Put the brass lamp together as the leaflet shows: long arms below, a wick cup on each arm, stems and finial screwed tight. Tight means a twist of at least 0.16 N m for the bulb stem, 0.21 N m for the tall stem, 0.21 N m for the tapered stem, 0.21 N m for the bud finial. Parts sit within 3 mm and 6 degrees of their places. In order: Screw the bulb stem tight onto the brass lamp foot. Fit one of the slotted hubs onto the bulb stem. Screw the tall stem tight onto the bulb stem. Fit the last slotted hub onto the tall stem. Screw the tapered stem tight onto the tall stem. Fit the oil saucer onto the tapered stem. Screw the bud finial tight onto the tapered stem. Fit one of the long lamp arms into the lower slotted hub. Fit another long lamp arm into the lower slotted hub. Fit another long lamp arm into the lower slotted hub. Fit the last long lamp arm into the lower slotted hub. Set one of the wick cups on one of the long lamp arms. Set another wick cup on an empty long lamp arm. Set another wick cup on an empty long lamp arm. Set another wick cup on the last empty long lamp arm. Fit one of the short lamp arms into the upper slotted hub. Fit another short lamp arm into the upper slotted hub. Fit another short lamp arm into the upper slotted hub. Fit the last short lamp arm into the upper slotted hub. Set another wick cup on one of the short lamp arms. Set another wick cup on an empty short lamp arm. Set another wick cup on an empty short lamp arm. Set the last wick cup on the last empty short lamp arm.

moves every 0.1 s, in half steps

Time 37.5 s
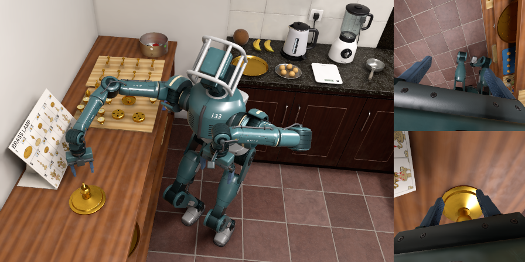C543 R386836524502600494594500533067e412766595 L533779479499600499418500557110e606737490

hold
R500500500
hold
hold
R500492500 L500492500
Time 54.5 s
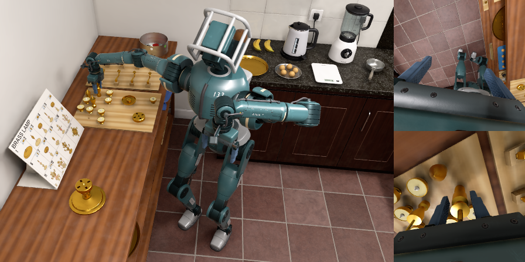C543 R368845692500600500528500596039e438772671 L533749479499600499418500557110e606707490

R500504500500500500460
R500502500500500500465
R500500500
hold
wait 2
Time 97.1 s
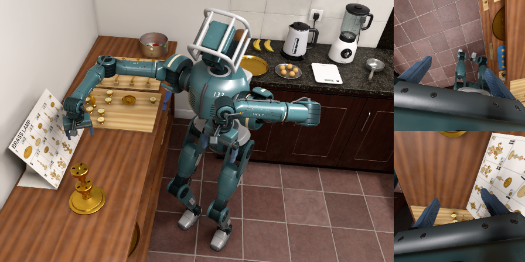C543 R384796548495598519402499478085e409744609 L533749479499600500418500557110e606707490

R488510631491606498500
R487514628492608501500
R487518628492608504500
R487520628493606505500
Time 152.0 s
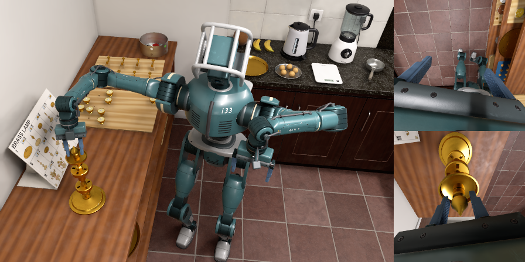C543 R392780501505596473598501522042e404745587 L559749455499600499406500534110e628707485

R503500502506414502500
R503498502506396505500
R502502504506392505500
R500500503503390505500
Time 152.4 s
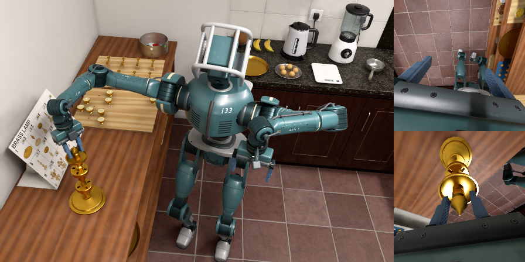C543 R393780501518597487560500580042e404740580 L559749455500600499406500534110e628707485

R500500503502390507500e503476461
R500500503501392508500
R499500504498392509500
R498500503498392509500
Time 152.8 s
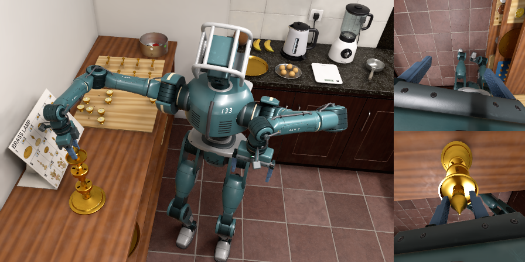C543 R393780502517599502483501599042e405736572 L559749455499600499406500534110e628707485

R497500500497390507500
R497500500495390506500e502492491
R499500502493392505500
R499500502492392504500
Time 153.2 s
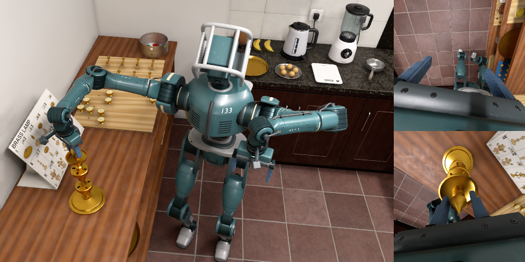C543 R392780502506599509417500556042e405735570 L559749455499600499406500534110e628707485

R497500500493390502500
R498500499492392501500
R500500497493390499500e499506514
R498500499491392498500
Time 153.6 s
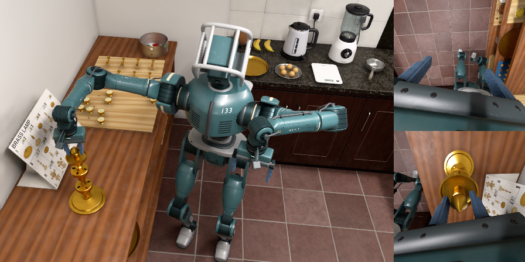C543 R392780502499600505403500478042e404737572 L559749455500600499406500534110e628707485

R501500498493390497500
R500500500495390496500e500504510
R500500500497390495500
R501498498498392496500
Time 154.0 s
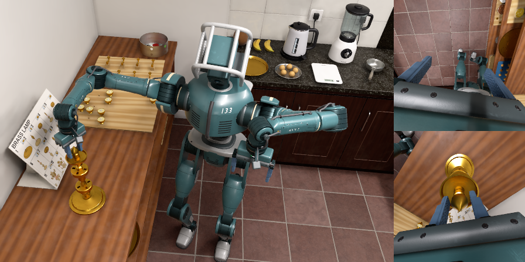C543 R392779502500600500450500413042e404738575 L559749455500600499406500534110e628707485

R500500500498400499500
R500500500500436500500
R500502500500476500500
hold
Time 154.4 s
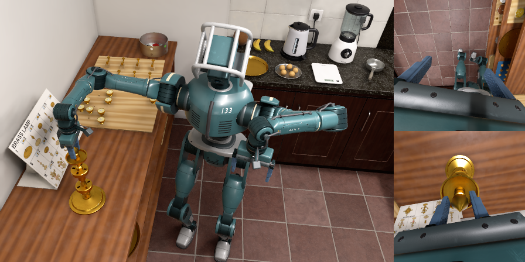C543 R392780502500600500496500400042e404739574 L559749455499600499406500534110e628707485

hold
R500500500500500500481
hold
hold
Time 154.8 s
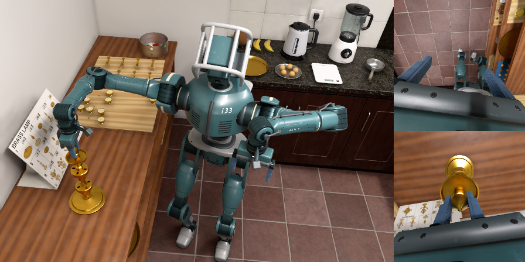C543 R392780502500600500496500400030e404739575 L559749455500600499406500534110e628707485

hold
R500500500500508500500
R500500500500546500500e502492501
R500500500500586500493
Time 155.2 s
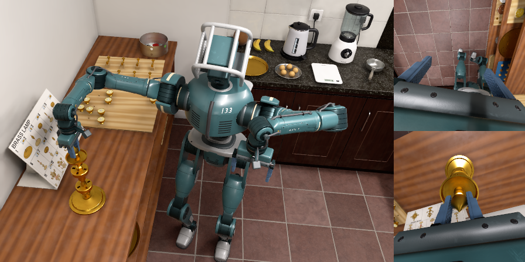C543 R392780502500600500473500404029e404738575 L559749455500600499406500534110e628707485

R500500500500606500504
R500500500500608500500
R500500500502608501500
R500500500502610501500e502494501
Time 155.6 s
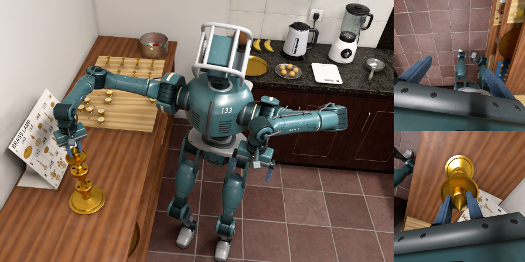C543 R392780502500600500412500452029e404738575 L559749455500600499406500534110e628707485

R500500500500610500500
R500500500500608500500
R500498500500608500500
R500498500500610500500e502494501
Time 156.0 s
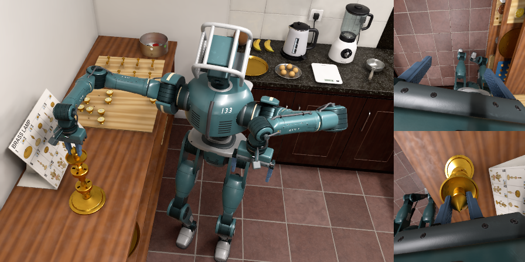C543 R392780502500600500405500531029e404738575 L559749455500600499406500534110e628707485

R500498500500608500500
R500498500500608500500
R500498500500610500500
R500498500500610500500e501494498
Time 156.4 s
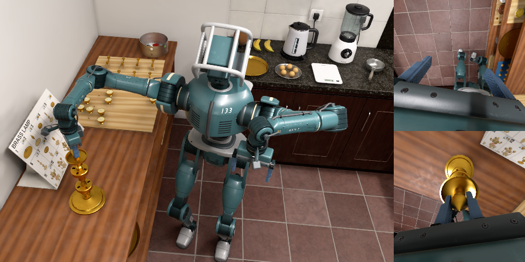C543 R392780502500600500456500590029e404737575 L559749455500600499406500534110e628707485

R499498502500608500500
R499498502501608498500
R500498500501610498500
R499498502502610501500e501492498
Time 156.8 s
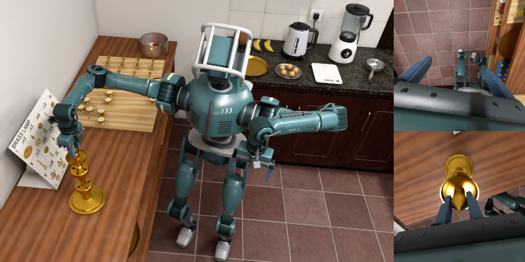C543 R392780502500600500535500594029e404737575 L559749455500600499406500534110e628707485

R499498502502610501500
R499498502500610500500
R499498502500608500500
R499498502500602500500e501492498
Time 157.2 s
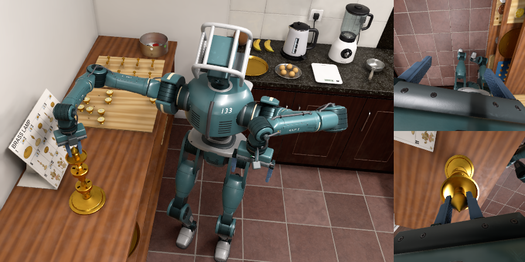C543 R392780502500600500592500540029e404736575 L559749455500600499406500534110e628707485

R499498502500564500500
R499498502500524500513
hold
hold
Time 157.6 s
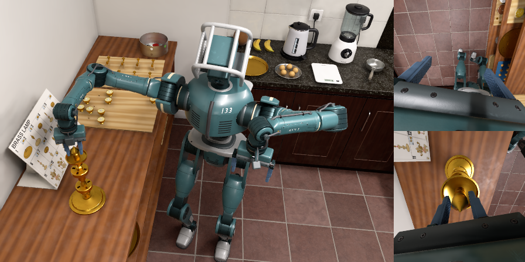C543 R392779502500600500598500521042e405735575 L559749455500600499406500534110e628707485

hold
R503502500501492498500
R502502501500454500500
R500500500500414500500
